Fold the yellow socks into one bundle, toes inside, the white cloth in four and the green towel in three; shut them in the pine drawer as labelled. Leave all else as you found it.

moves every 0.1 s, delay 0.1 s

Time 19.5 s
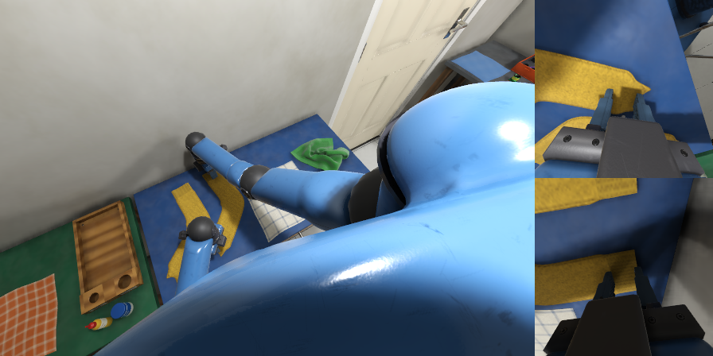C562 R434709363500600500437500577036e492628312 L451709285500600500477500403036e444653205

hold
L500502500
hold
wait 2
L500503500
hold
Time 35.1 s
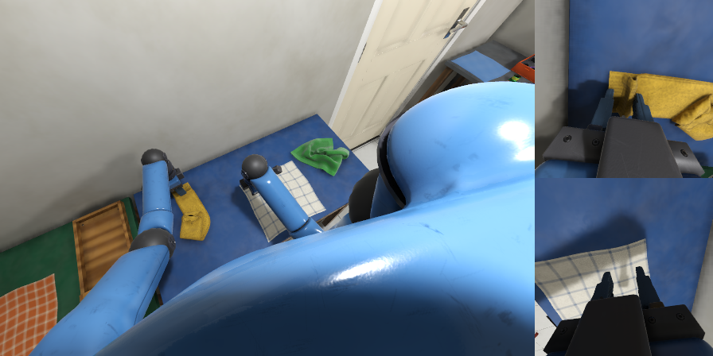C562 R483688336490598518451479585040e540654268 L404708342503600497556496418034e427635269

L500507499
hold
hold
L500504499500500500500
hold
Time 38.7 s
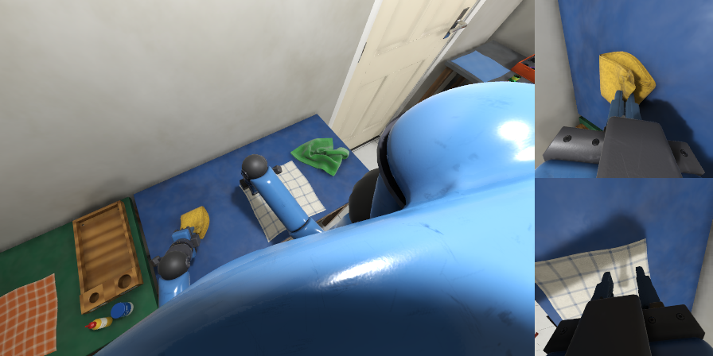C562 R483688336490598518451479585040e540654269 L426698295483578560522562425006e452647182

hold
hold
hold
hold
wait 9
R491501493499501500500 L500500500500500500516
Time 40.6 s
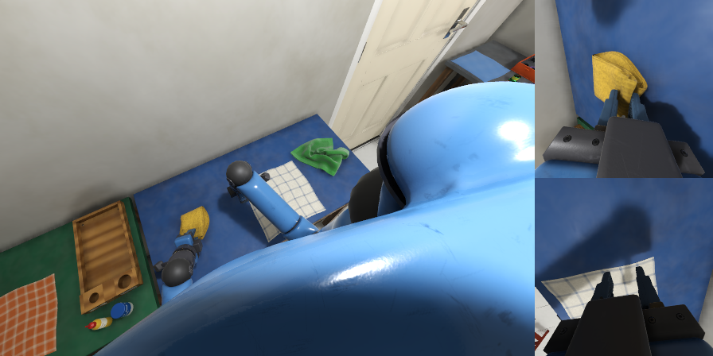C562 R471689326492599511452487587040e536654272 L427701293483577562521564426022e453646179

R472503475494500499500 L504496487
R481502483496500499500 L504495487
R490501491 L504492486
L504488486
L500482490497499499500
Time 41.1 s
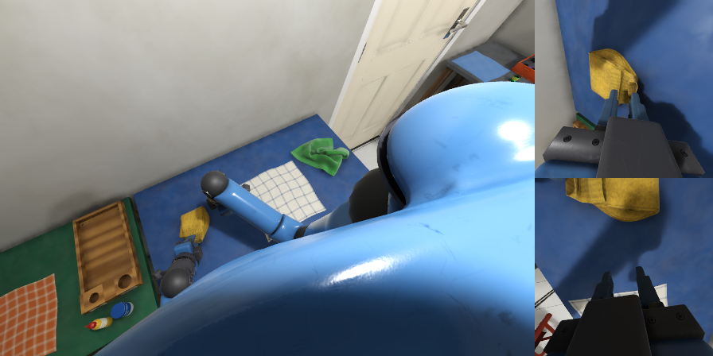C562 R458691315496600503453495588040e528653276 L429699286483577562521564426022e454642172

L494478494493498498500
L487484499490497496500
L481494502487495495500
L479500503485495494500
L480501503485495494500
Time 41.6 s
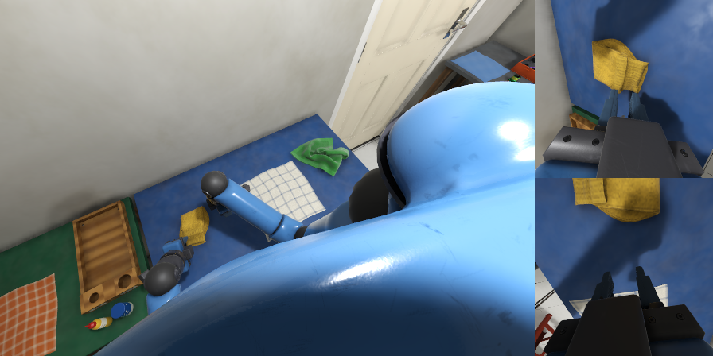C562 R458691315495600503453495588040e528653276 L424691283485586549528552419022e457645178

L480500503485494494500
L480500503485495494500
L479501503485495494500
L480501503485495495500
L482500502486495495500
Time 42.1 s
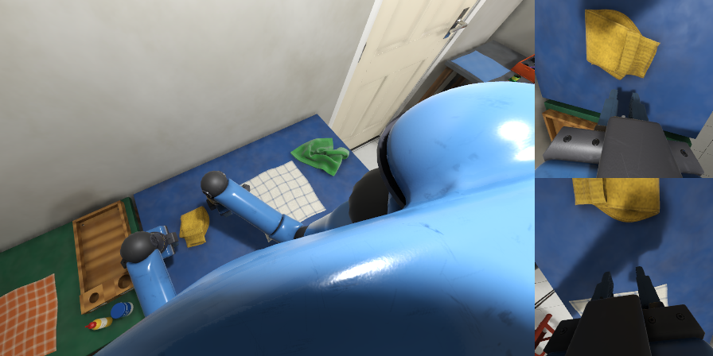C562 R458691315495600503453495588040e528653275 L412691285492597522541523412022e452653203

L484500502488496495500
L491500501493497497500
L497499500
hold
hold
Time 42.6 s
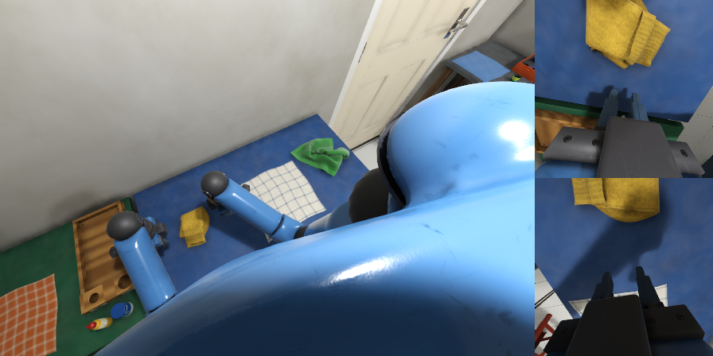C562 R458691314495600503453495588040e528653275 L406691285498600505548505412022e445654216

hold
hold
B500498500
B499493500
B498485500
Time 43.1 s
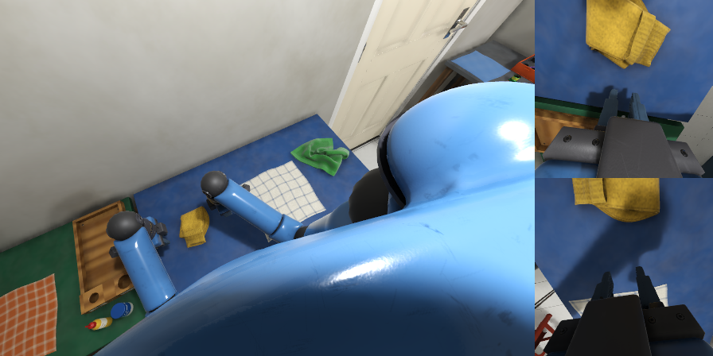C562 R458691315495600503453495588040e528653275 L406691286498600505547505412022e445654216

B497477500
B496470500
B495464500
B495458500
B494453500
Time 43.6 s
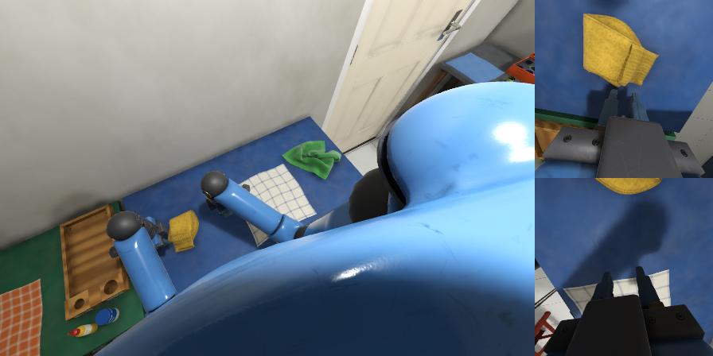C562 R458691315496600503453495588040e528653276 L406691286498600505547505412022e445654216

B493449500
B493447500
B493446500
B493445500
B493444500
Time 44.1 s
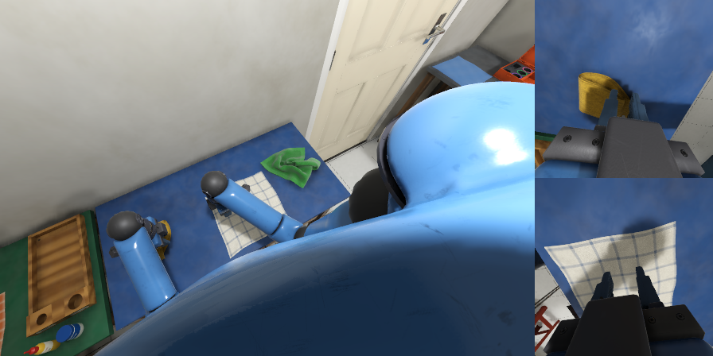C562 R458691315495600503453495588040e528653275 L406691286498600505547505412022e445654216

L500500500 B493446500
B493449500
B494452500
B495456500
B495462500
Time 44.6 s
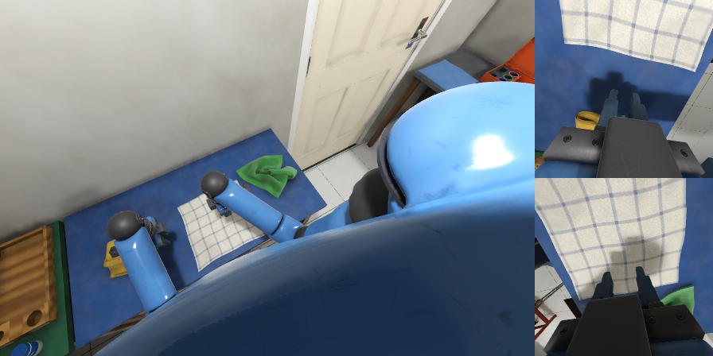C562 R457691314495600503453495588040e527653275 L405691286498600505547505412022e445654216

B496468500
B497475500
B498482500
B498490500
hold
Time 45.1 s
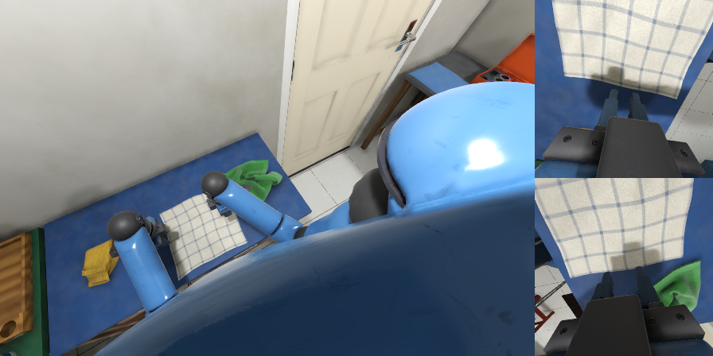C562 R457691314495600503453495588040e527653275 L405691285498600505547505412022e444654216

hold
hold
hold
hold
hold
